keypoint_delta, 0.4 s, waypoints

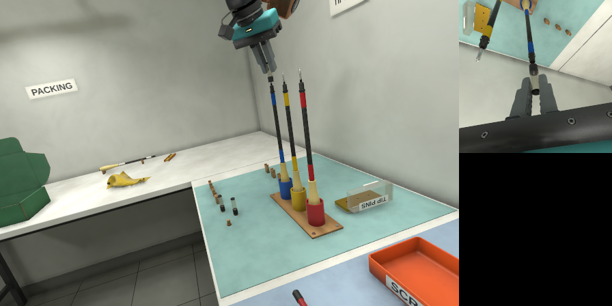R 107 -21 645, 27 90 35, -80 0 61, 12. Base. Camera 1092, -6 28 96, 98 20 0

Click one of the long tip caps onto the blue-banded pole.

R501510501488502504507502490 B500500500
